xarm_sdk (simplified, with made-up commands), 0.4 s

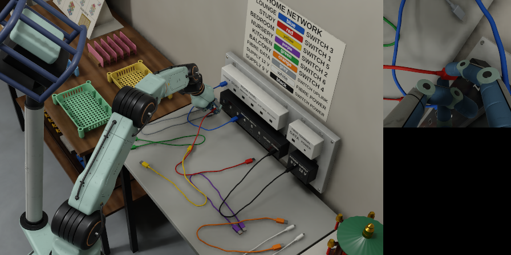R 639 261 109, 48 -3 -88, 88 -2 48, 19, tips 0 28 102, 12 -1 143, -13 1 144. Base. Camera -269 -919 1465, 40 59 -70, 83 -56 1
arm.set_servo_cartesian([639.2, 260.6, 109.1, 151.5, 1.1, 88.4])
arm.set_gripper_position(116)
arm.move_thumb(0.0, 28.2, 101.9)
arm.move_index(11.6, -0.7, 143.0)
arm.move_middle(-13.2, 0.6, 144.0)
base.move(0.0, 0.0, 0.0)

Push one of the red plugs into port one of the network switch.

arm.set_servo_cartesian([646.8, 260.4, 110.5, 151.2, 2.1, 87.6])
arm.set_gripper_position(96)
arm.move_thumb(0.0, 28.1, 102.4)
arm.move_index(-10.1, -2.6, 130.6)
arm.move_middle(8.7, -2.8, 131.2)
base.move(-0.1, 0.0, 0.0)
